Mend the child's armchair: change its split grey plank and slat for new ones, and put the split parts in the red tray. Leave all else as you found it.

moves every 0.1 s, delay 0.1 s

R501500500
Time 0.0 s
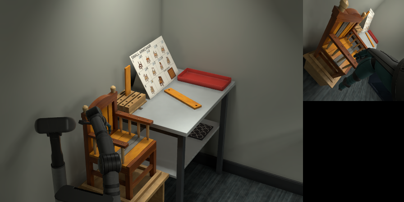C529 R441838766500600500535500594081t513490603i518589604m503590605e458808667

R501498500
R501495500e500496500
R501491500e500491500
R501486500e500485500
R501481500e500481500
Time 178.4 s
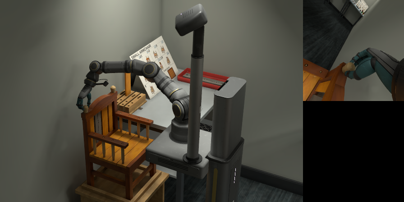C529 R413822814499600500433499426024t514520605i518557605m503556605e501768807

R500500501500505499500t500499500i499500500m500500499
R500500500500521500500t500498500i500501500m500501500
R500500500500542500500t500498500i500502500m500502500e529461497
R502500500500559500500t500498500i500502500m500503500
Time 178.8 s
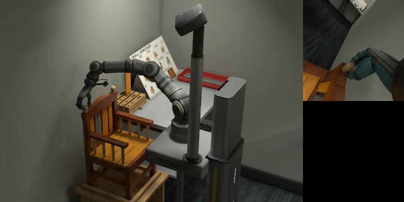C529 R413822814500600500427500431026t514518605i518558605m503556605e503766807

R502500500500565499500
R502501500500564500500i499500500
R502500501501561500500m500502500
R501499501501559500500t499501500i500501500
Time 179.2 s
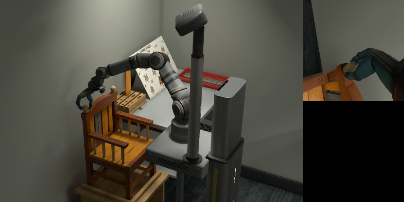C529 R413823813501600499400501498030t514517605i518560605m503559605e509748797

R501496501501558500500
R500496501501559501500
R500496501502562500500i500499500
R500497501502565500500
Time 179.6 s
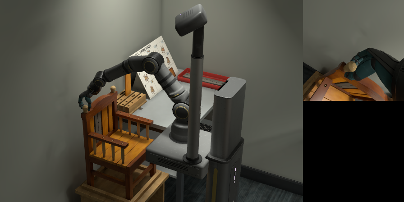C529 R414823814500600498423502564031t513517605i518561605m503560605e502742773

R499497500503567499500
R499498500502565499500
R499499499502559499500
R500499499501553499500
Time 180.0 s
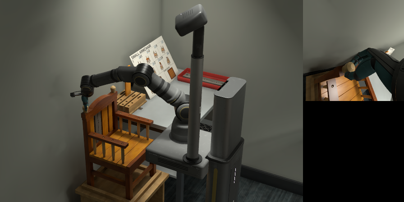C529 R414822814499600499492501600030t513517605i518560605m503560605e489752762

R501500499501542499500
R501501498500525499500
hold
hold
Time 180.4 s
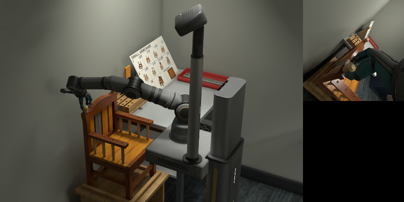C529 R414822814499600500545500590030t513517605i518560605m503560605e480770766

hold
hold
R501499501500499500500t500506500i500495500m500496501
R501499501500498500500
R501499501500496500500t500506500i500501500m500496500
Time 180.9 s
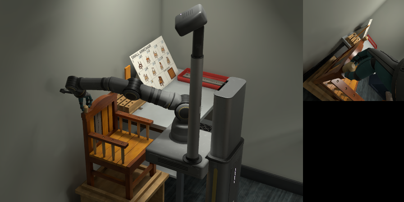C529 R414822813500600500546500589029t513518605i518560605m503560605e480771767

R500499500500495500500t500501500i500501500m500494500
R500499500500491500500m500494500
R500499501500486500500t500505498i500495499m500499499
R500499502500470500500t501511497i500493498m500498498
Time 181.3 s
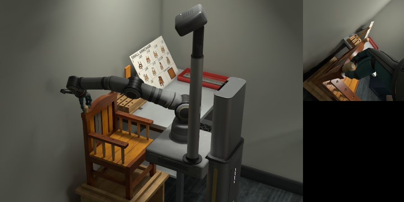C529 R414822813500600500540500592026t513520605i518560606m503556606e481768765

R500500502500453500500t501512497i500493499
R501499502500441500500t501510498i500495499
R501499501499437500500t501511498m501497499
R501500501499436501500t500512497i499494499
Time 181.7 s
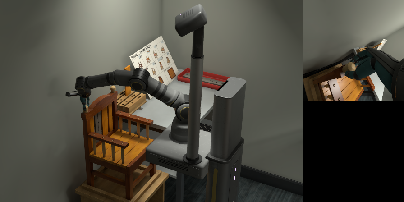C529 R414822814500600500493500600024t513521605i518558605m503556605e489753761

R501501501499436501500t499513497
R500501501499438501500i499492498m500496499
R500501501500440500500
R499501501499440500500
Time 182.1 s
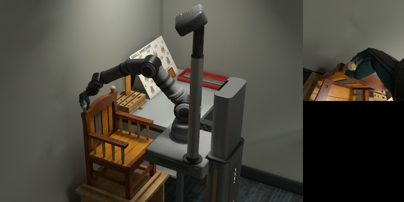C529 R414822813500600500425501566023t513522604i518559606m503556605e501742771

R499501501499438500500
R499500501498437501500
R499499501498436501500
R498499501497436501500
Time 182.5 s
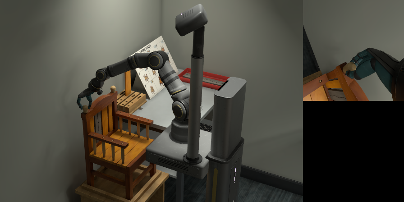C529 R414822814501600501400501497023t512522605i517558605m503556605e509747795

R498499501497437501500
R499499501497454501500
R500500501498475501500
R500500501499492500500
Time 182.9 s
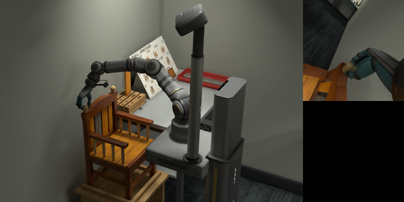C529 R413822814500600500428500431023t513520605i517557605m503555605e503765807

hold
hold
R500500501499503500500t499512497i500495499m501498499
R500499501499508500500t500505499i500498500m500499500
